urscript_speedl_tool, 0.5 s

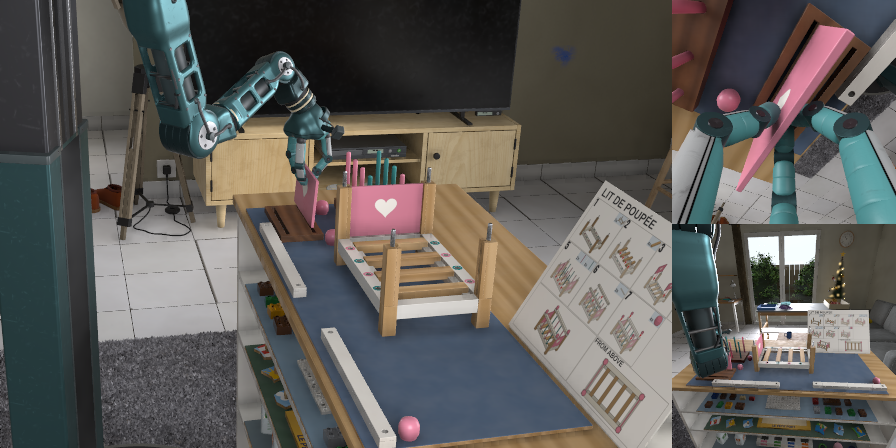R -37 677 1998, 0 100 0, -97 0 -25, 6, tips 0 -12 153, 9 5 151, -9 5 151. Base. Camera 795, 1 36 93, 100 -4 0

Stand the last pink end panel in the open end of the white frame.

speedl(in_tool([0.064, -0.049, -0.092, 0.00, 0.00, 0.12]), a=5)
rq_move(255)
set_thumb([0.000, 0.000, 0.000])
set_index([0.002, 0.000, 0.000])
set_middle([-0.002, -0.002, 0.000])
set_base([0.000, 0.000, 0.000])
